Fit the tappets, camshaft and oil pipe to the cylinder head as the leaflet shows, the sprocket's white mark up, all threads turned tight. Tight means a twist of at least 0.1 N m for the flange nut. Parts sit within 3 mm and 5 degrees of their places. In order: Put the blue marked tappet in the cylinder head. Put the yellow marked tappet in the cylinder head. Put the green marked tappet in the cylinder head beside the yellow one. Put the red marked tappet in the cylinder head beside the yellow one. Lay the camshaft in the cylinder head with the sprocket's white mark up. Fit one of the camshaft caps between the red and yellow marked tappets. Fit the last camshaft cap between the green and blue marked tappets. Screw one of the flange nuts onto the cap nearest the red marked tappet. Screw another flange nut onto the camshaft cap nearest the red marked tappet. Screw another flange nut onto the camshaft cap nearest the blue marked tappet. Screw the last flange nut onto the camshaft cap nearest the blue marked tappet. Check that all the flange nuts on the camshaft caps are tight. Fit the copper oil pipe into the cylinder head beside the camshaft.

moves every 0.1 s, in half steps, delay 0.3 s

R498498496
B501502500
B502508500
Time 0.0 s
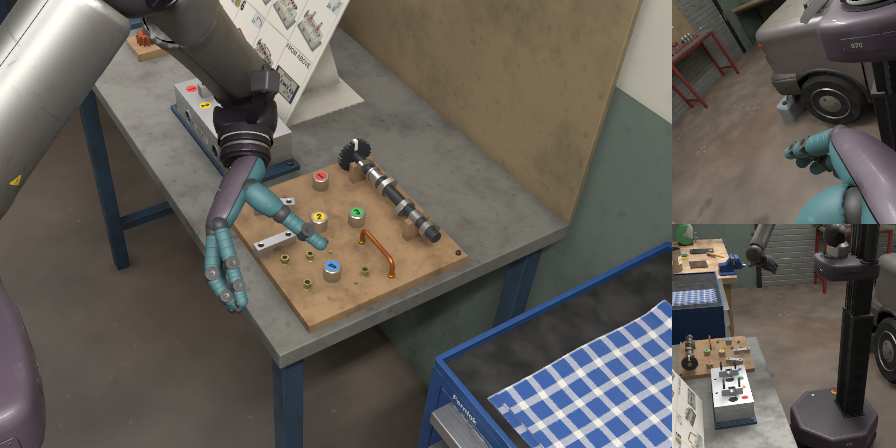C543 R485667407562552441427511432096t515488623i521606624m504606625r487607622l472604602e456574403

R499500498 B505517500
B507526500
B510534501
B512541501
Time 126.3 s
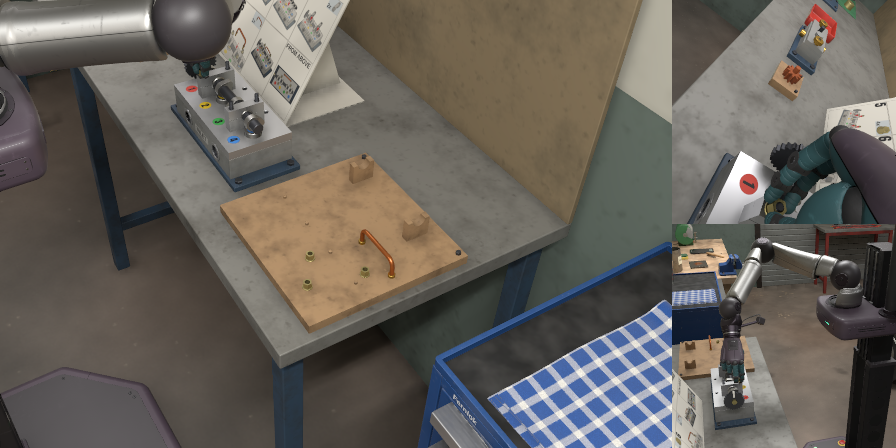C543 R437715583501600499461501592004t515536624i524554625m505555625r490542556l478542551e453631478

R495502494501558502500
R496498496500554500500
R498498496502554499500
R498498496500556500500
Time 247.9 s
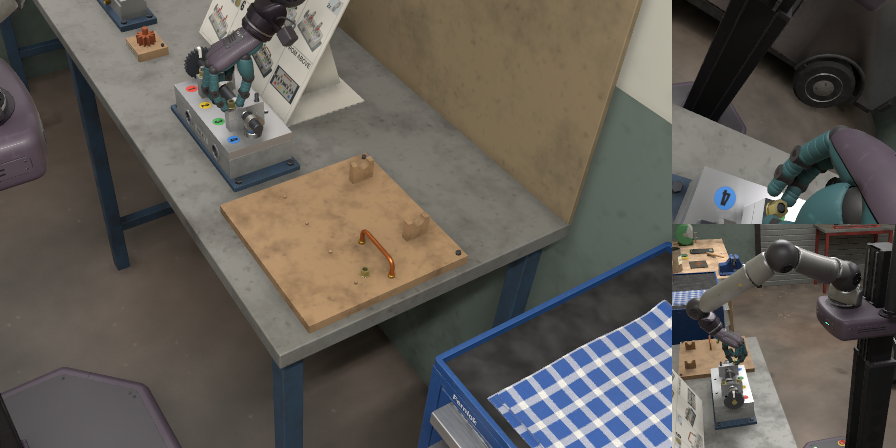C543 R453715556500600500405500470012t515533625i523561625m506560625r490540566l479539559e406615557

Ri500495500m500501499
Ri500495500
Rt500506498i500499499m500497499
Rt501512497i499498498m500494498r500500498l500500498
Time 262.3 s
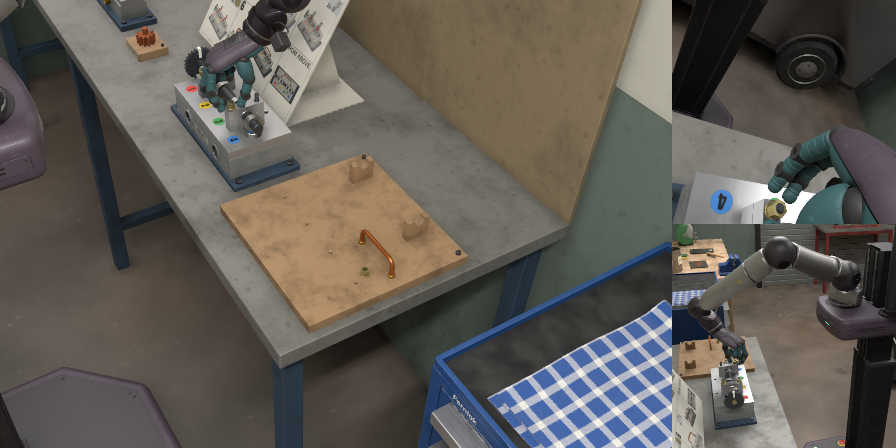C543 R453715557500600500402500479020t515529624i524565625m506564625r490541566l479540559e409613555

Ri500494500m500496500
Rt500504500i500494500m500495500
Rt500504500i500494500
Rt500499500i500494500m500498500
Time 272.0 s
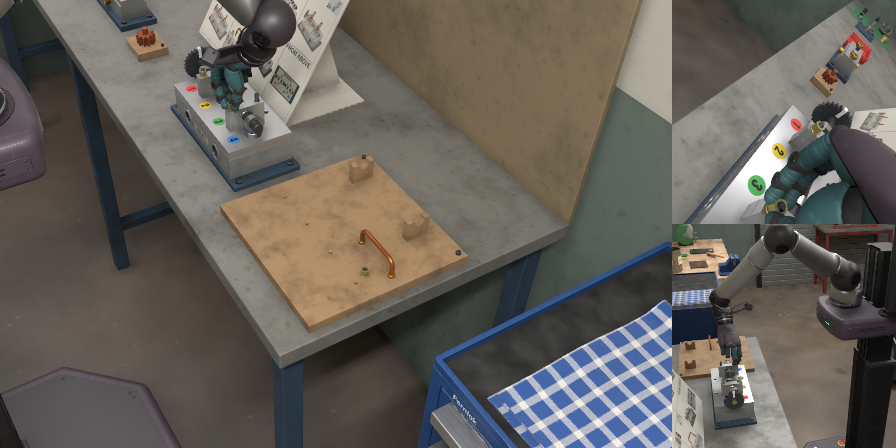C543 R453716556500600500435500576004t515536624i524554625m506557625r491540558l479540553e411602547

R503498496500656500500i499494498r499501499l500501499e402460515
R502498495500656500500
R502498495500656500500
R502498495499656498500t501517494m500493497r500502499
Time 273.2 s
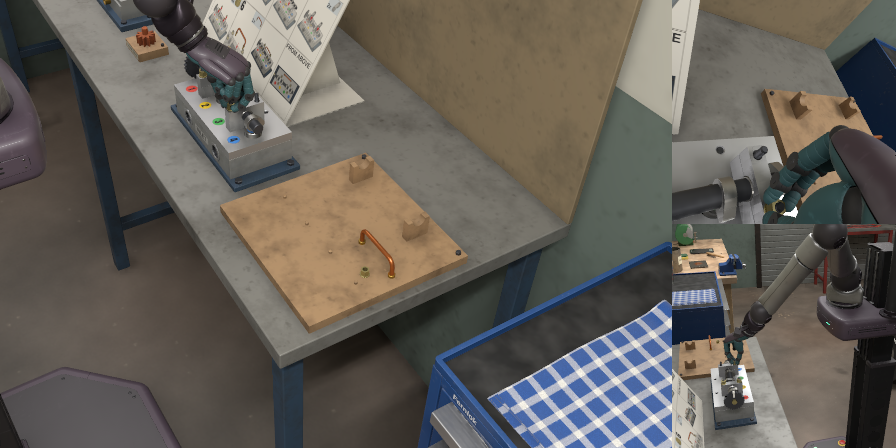C543 R453716557499600501596501471004t516535625i524553625m506556625r490543556l478542551e370596557

R498498496498616501500
R498498496498598501500t502519493i498496498
R500498496498584501500
R500498496499570503500
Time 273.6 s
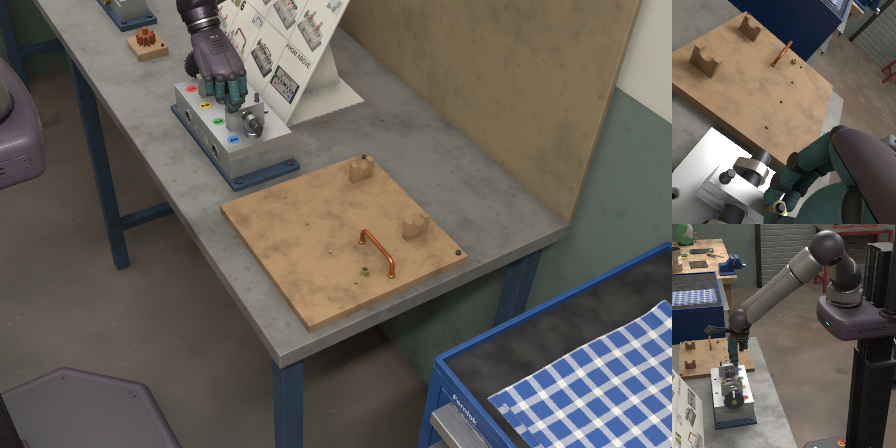C543 R453716557500600501547501412004t515535625i524552625m506556625r490543556l478542551e372606563

R499498494499552503500t501509497i499497499m500496498
R497498495500532500500t501500500i501500500m500499500
Rt502498500i500502500m500501500
Rt502496500i500505500m500504500
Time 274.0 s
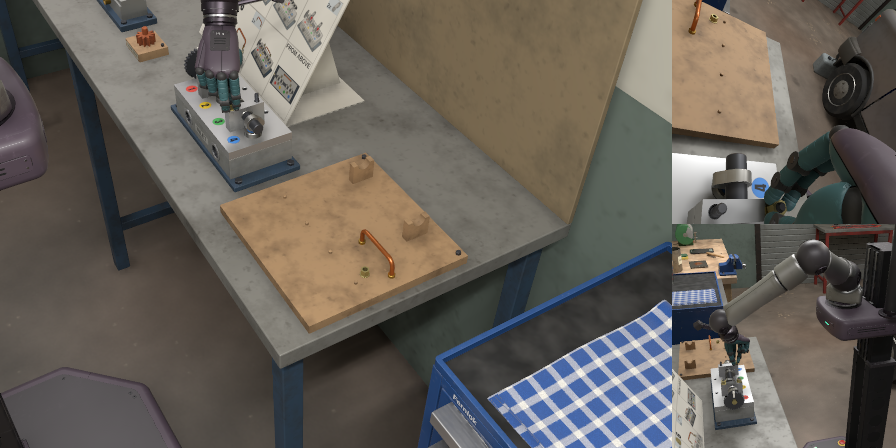C543 R453716557501600500504500400004t515536624i524553625m506557625r490543556l478542551e381613565

R501500497500500500500t502495500i500509500m500507500r500499502l500499501
Rt501496499i500510500r500496503l501497503
R504500498t500498500i500506501r500499505l501498505
Rt500501500r500499504
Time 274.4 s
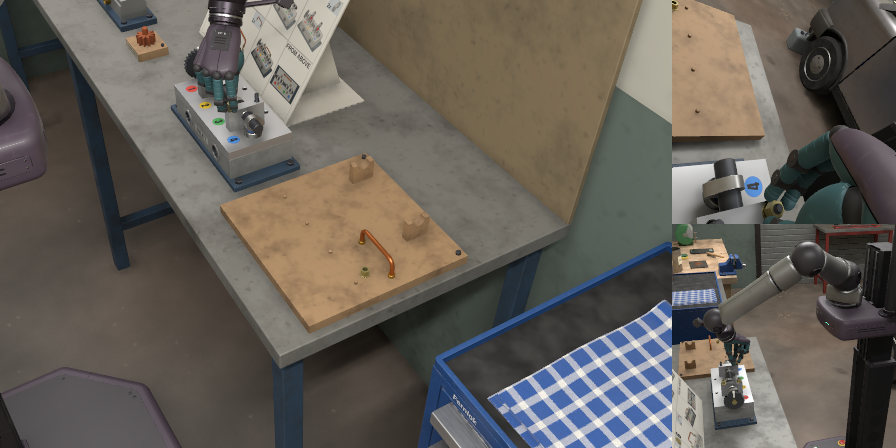C543 R453715556500600500485500401011t515531625i524556625m506558625r490543556l478542551e384614565

Rm500501500r500501505l500500502
Rl500500503
Rr500500503
Rr500500502
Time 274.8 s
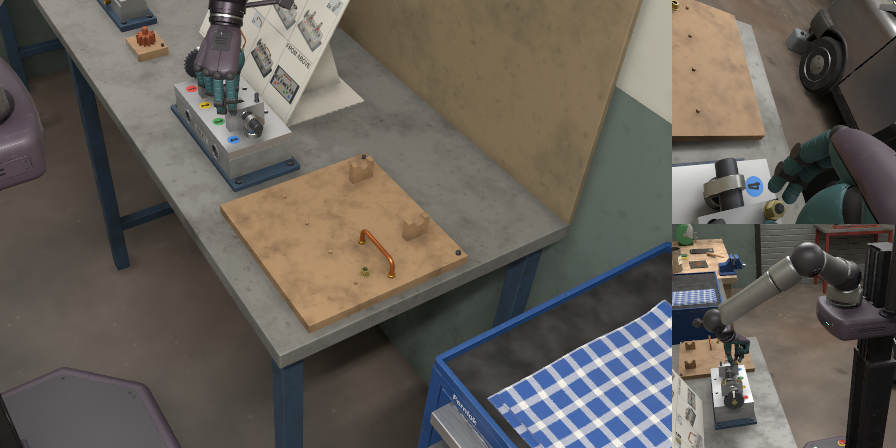C543 R453716556500600500485500401021t515528624i524565626m506564625r490541561l479539555e384614565

Rl500500502
Rr500499501
Rr500499501l501500501
R500490496
R503472492
R518468473500494500500t500498500i500501500m500501500
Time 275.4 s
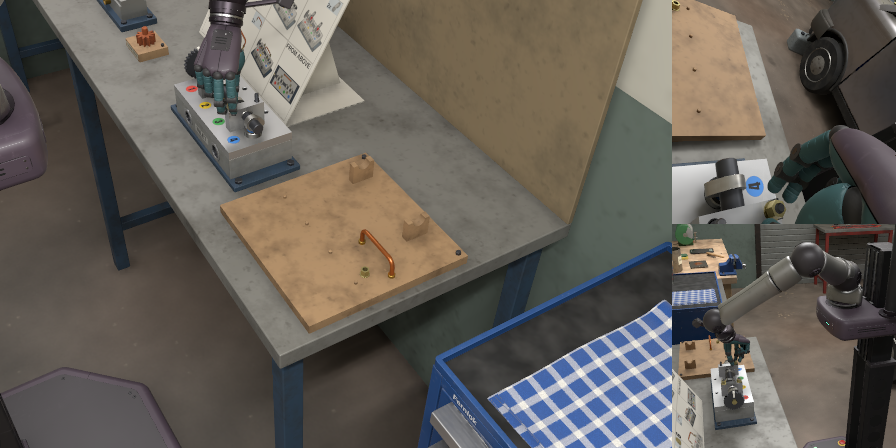C543 R453716556500600500486500401020t515529624i524564626m506565625r490540566l478539559e384614565

R542480441500486500500
R566500409500478500500m500501500
R584516387500474500500
R592526376500472500500
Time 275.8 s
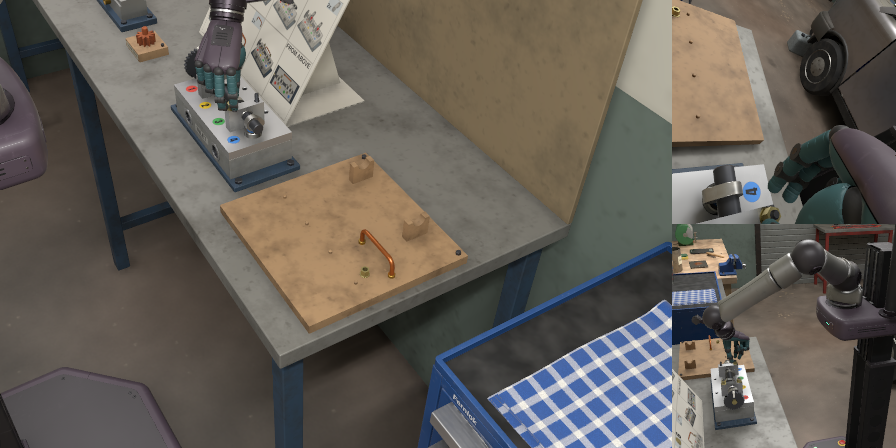C543 R454713556500600500486500401021t515529624i524565626m506565625r490540566l479539559e384612564

R595530372500472500500
R597532371500472500500
R597532371500472500500
R596532370499472498500
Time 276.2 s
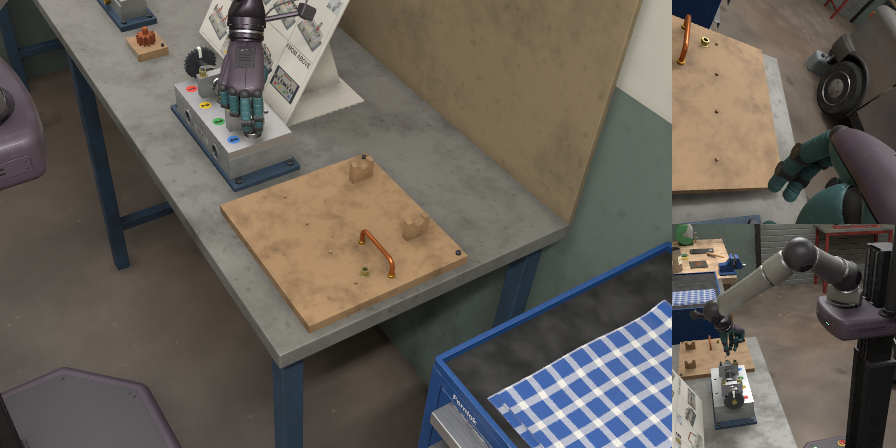C543 R467715539500600500500500400023t515527624i524565626m506566625r490540566l479539559e391611562

R596534370499472498500
R594534371501472497500
R595534372501472497500
R595536372502472499500
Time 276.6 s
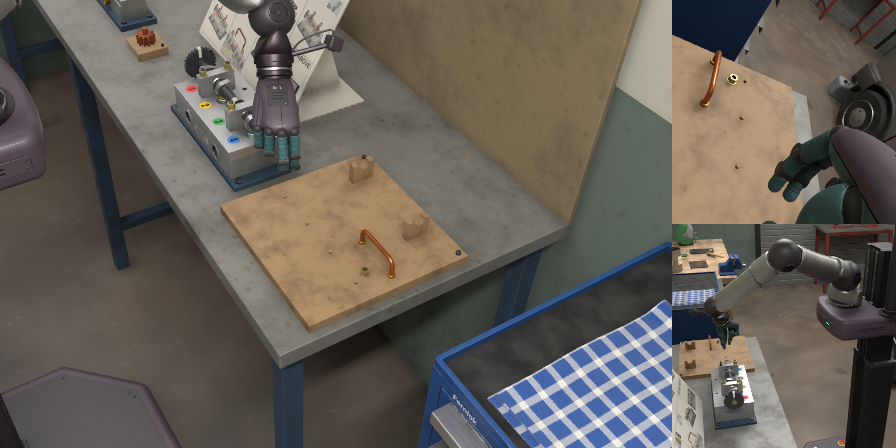C543 R482720520499600500515500401023t515527624i524565626m506566625r490540566l479539559e404614558

R597536371500472500500
R594538375499472498500
R591538381499472498500
R576538397499476498500
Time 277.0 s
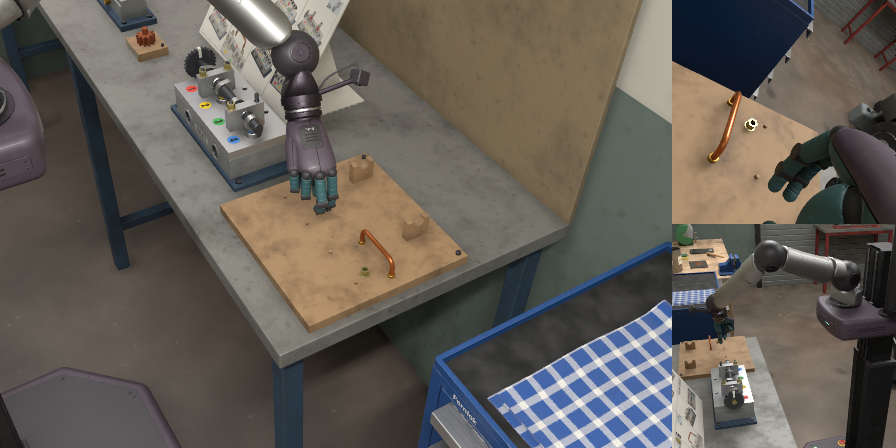C543 R497725501499600500529500404023t515527624i524565626m506566625r490540566l479539559e419617550

R557534422501480497500
R535528449502486499500
R518516473
hold
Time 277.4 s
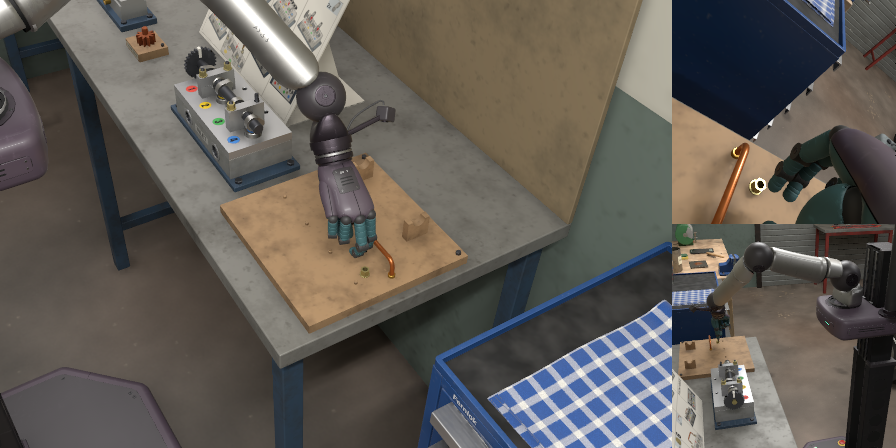C543 R511731483499600500542500409023t515527624i524565626m506566625r490540566l479539559e434622538

hold
R499500498499500498500
hold
hold
